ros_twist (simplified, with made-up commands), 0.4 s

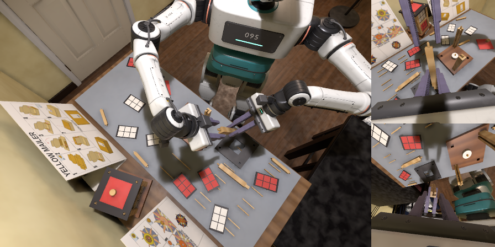R 493 -18 262, -36 50 -79, -81 -59 0, 41. L 453 35 186, 36 -50 -79, -81 -59 0, 19. Base. Camera 717 -52 894, -32 -12 -94, -31 95 -1

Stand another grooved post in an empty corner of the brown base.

right_twist: {linear: {x: -0.024, y: 0.032, z: -0.052}, angular: {x: 0.00, y: 0.00, z: 0.00}}
right_gripper: {position: 0.041}
left_twist: {linear: {x: 0.000, y: 0.000, z: 0.000}, angular: {x: 0.00, y: 0.00, z: 0.00}}
left_gripper: {position: 0.010}
cmd_vel: {linear: {x: 0.000, y: 0.000}, angular: {z: 0.000}}
